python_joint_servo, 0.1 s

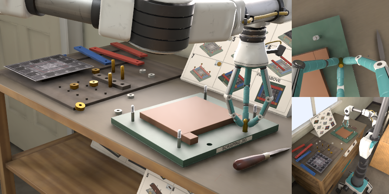R joints 76 60 -76 71 -98 88 -34, 588 -428 48, 0 0 -100, -71 -71 0, 11, tips 0 -10 199, 11 7 200, -11 7 200. Torso joints 371. Base. Camera -222 -1118 508, 55 75 -36, 81 -59 0
arm.servo_j([1.326, 1.049, -1.321, 1.248, -1.711, 1.534, -0.601])
arm.gripper.move(0.011)
arm.move_thumb(0.000, -0.010, 0.199)
arm.move_index(0.011, 0.007, 0.200)
arm.move_middle(-0.011, 0.007, 0.200)
torso.move(0.371)
base.move(0.000, 0.000, 0.000)

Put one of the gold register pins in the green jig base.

arm.servo_j([1.373, 1.052, -1.307, 1.289, -1.705, 1.598, -0.565])
arm.gripper.move(0.018)
arm.move_thumb(0.000, -0.016, 0.199)
arm.move_index(0.015, 0.009, 0.200)
arm.move_middle(-0.016, 0.009, 0.200)
